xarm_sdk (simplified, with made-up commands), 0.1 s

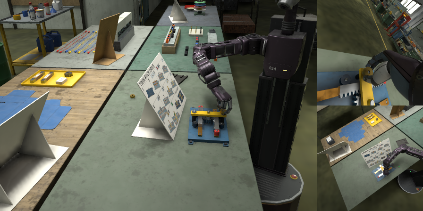R 542 -141 87, 0 0 -100, 23 97 0, 20, tips 11 23 104, 20 54 105, 5 57 105, -8 33 52, -17 33 47. Base. Camera 1707 245 739, -75 -47 -46, -53 85 -2
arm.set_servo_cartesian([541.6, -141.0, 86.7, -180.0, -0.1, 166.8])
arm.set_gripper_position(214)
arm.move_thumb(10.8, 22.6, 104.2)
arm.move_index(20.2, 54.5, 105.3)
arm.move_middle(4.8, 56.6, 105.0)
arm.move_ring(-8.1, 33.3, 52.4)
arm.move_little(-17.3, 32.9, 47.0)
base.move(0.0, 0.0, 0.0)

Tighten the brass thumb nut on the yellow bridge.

arm.set_servo_cartesian([542.4, -141.0, 87.3, -180.0, -0.1, 154.6])
arm.set_gripper_position(58)
arm.move_thumb(15.8, 53.4, 90.6)
arm.move_index(17.6, 39.0, 99.7)
arm.move_middle(4.5, 40.0, 98.0)
arm.move_ring(-8.1, 33.3, 51.0)
arm.move_little(-17.0, 32.8, 45.6)
base.move(-0.1, 0.0, 0.0)
